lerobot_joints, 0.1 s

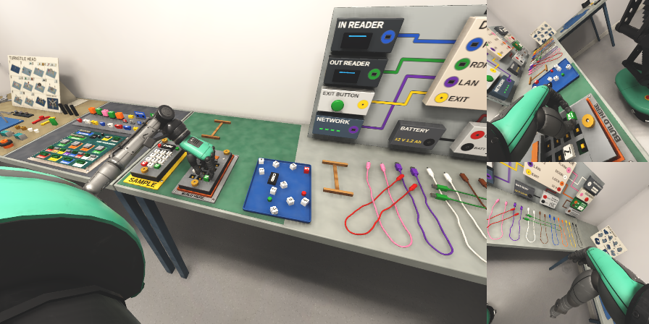R joints 118 106 -67 134 -89 103 -137, 289 -398 362, -1 1 -100, 94 -34 -1, 96, tips 15 -12 123, 21 106 124, 4 106 125, -13 107 122, -28 104 102. L joints 20 53 2 76 93 -97 -80, 426 421 51, -3 -11 -99, -26 96 -10, 5, tips 15 -34 124, 16 -62 125, 7 -45 63, -10 -43 56, -22 -42 51. Torso joints 321. Base. Camera 96 47 506, 64 43 -64, 54 -84 -3
{"right_j1.pos": 117.9, "right_j2.pos": 106.3, "right_j3.pos": -67.2, "right_j4.pos": 133.8, "right_j5.pos": -88.9, "right_j6.pos": 102.9, "right_j7.pos": -136.9, "right_grip.pos": 100, "right_thumb_x.pos": 15.0, "right_thumb_y.pos": -12.0, "right_thumb_z.pos": 123.1, "right_index_x.pos": 21.1, "right_index_y.pos": 105.7, "right_index_z.pos": 124.2, "right_middle_x.pos": 4.0, "right_middle_y.pos": 106.3, "right_middle_z.pos": 125.3, "right_ring_x.pos": -12.5, "right_ring_y.pos": 106.7, "right_ring_z.pos": 121.6, "right_little_x.pos": -28.1, "right_little_y.pos": 104.4, "right_little_z.pos": 102.2, "left_j1.pos": 19.8, "left_j2.pos": 52.7, "left_j3.pos": 1.7, "left_j4.pos": 75.6, "left_j5.pos": 93.0, "left_j6.pos": -97.2, "left_j7.pos": -79.9, "left_grip.pos": 5, "left_thumb_x.pos": 15.1, "left_thumb_y.pos": -33.6, "left_thumb_z.pos": 124.1, "left_index_x.pos": 15.6, "left_index_y.pos": -62.0, "left_index_z.pos": 125.1, "left_middle_x.pos": 7.0, "left_middle_y.pos": -45.3, "left_middle_z.pos": 62.8, "left_ring_x.pos": -9.9, "left_ring_y.pos": -43.4, "left_ring_z.pos": 55.6, "left_little_x.pos": -21.7, "left_little_y.pos": -41.5, "left_little_z.pos": 51.0, "t1.pos": 321.3, "forward.pos": 0.0, "left.pos": 0.0, "turn_left.pos": 0.0}

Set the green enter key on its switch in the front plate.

{"right_j1.pos": 117.9, "right_j2.pos": 106.3, "right_j3.pos": -67.2, "right_j4.pos": 133.8, "right_j5.pos": -89.0, "right_j6.pos": 102.9, "right_j7.pos": -136.9, "right_grip.pos": 100, "right_thumb_x.pos": 14.9, "right_thumb_y.pos": -12.0, "right_thumb_z.pos": 123.1, "right_index_x.pos": 21.1, "right_index_y.pos": 105.6, "right_index_z.pos": 124.3, "right_middle_x.pos": 3.9, "right_middle_y.pos": 106.3, "right_middle_z.pos": 125.3, "right_ring_x.pos": -12.6, "right_ring_y.pos": 106.7, "right_ring_z.pos": 121.6, "right_little_x.pos": -28.2, "right_little_y.pos": 104.3, "right_little_z.pos": 102.2, "left_j1.pos": 17.5, "left_j2.pos": 53.3, "left_j3.pos": 2.6, "left_j4.pos": 79.0, "left_j5.pos": 92.0, "left_j6.pos": -95.5, "left_j7.pos": -79.0, "left_grip.pos": 6, "left_thumb_x.pos": 15.1, "left_thumb_y.pos": -32.5, "left_thumb_z.pos": 124.1, "left_index_x.pos": 15.5, "left_index_y.pos": -63.1, "left_index_z.pos": 125.1, "left_middle_x.pos": 6.9, "left_middle_y.pos": -44.8, "left_middle_z.pos": 63.1, "left_ring_x.pos": -10.0, "left_ring_y.pos": -42.8, "left_ring_z.pos": 55.7, "left_little_x.pos": -21.0, "left_little_y.pos": -41.1, "left_little_z.pos": 51.0, "t1.pos": 321.2, "forward.pos": 0.1, "left.pos": 0.0, "turn_left.pos": 0.0}
